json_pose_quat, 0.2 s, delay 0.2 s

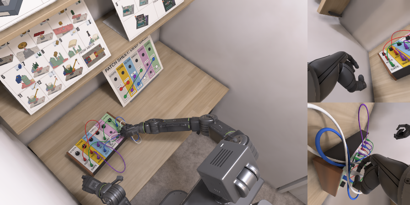R 626 -83 893, 94 8 -34, -8 100 1, 2, tips 14 28 90, 18 47 92, 5 38 52, -8 36 47, -18 35 43. L 495 244 1007, 33 9 -94, -91 -25 -34, 12, tips 14 -22 90, 14 -57 92, 5 -37 62, -8 -34 55, -18 -33 50. Base. Camera 154 285 2187, 30 -41 -86, -75 -66 6
{"right": {"position": [0.626, -0.083, 0.893], "rotation": [0.575, -0.028, 0.817, 0.028], "gripper": 0.002, "thumb": [0.014, 0.028, 0.090], "index": [0.018, 0.047, 0.092], "middle": [0.005, 0.038, 0.052], "ring": [-0.008, 0.036, 0.047], "little": [-0.018, 0.035, 0.043]}, "left": {"position": [0.495, 0.244, 1.007], "rotation": [0.137, -0.782, 0.598, -0.106], "gripper": 0.012, "thumb": [0.014, -0.022, 0.090], "index": [0.014, -0.057, 0.092], "middle": [0.005, -0.037, 0.062], "ring": [-0.008, -0.034, 0.055], "little": [-0.018, -0.033, 0.050]}, "base": [0.000, 0.000, 0.000]}

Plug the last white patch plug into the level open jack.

{"right": {"position": [0.626, -0.083, 0.888], "rotation": [0.575, -0.027, 0.817, 0.029], "gripper": 0.000, "thumb": [0.017, 0.038, 0.086], "index": [0.018, 0.037, 0.086], "middle": [0.005, 0.038, 0.053], "little": [-0.018, 0.034, 0.043]}, "left": {"thumb": [0.014, -0.022, 0.091]}}
